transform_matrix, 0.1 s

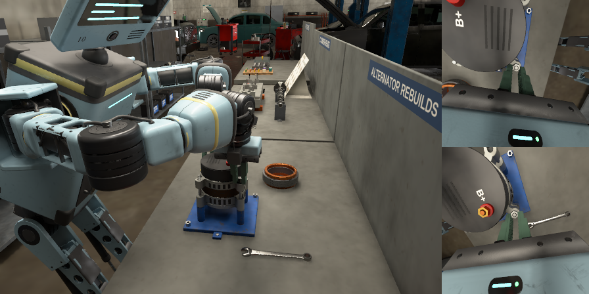R 518 -138 1000, 4 20 -98, 99 -17 0, 12. L 412 -3 1000, -3 -21 -98, -99 16 0, 14. Base. Camera 568 -885 1397, -12 92 -38, 99 12 -2
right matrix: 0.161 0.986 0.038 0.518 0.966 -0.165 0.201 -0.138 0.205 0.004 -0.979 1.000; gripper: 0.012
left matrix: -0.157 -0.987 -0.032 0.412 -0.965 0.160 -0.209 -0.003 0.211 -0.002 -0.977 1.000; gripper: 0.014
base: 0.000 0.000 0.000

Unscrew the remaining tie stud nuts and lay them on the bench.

right matrix: -0.246 0.968 -0.047 0.521 0.948 0.250 0.199 -0.138 0.205 0.004 -0.979 1.000; gripper: 0.000
left matrix: 0.249 -0.967 0.056 0.409 -0.945 -0.255 -0.204 -0.005 0.211 -0.002 -0.977 1.000; gripper: 0.000
